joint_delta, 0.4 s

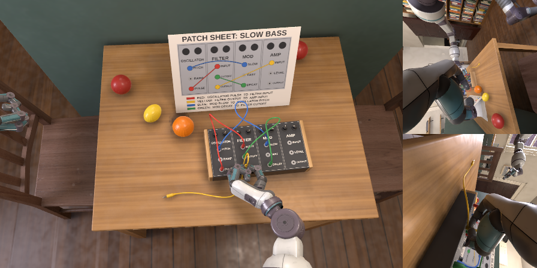R joints 4 65 19 104 131 -41 -149, 648 -519 77, 91 7 -41, -8 100 -1, 0, tips 22 46 133, 27 69 137, 8 56 78. L joints 102 68 -68 118 126 -51 -113, 646 153 250, 58 -50 -64, 65 76 0, 12, tips 24 -35 133, 26 -81 135, 9 -55 93. Torso joints 370. Base. Camera 332 -433 1154, 34 7 -94, 19 -98 0

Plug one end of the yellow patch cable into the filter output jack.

R494502508506495501509501t505522488i505477485m500500500 Lt500500500i500500500m500500500 B500500500
